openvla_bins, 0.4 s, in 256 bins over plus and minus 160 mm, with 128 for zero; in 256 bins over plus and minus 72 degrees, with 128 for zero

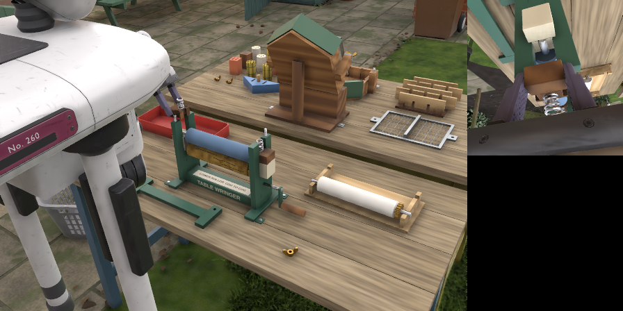R -185 -147 1390, 46 87 20, 59 -46 66, 43. Base. Camera 1636, -6 -84 -53

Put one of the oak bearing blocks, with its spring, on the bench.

128 123 125 128 128 128 76 128 128 128
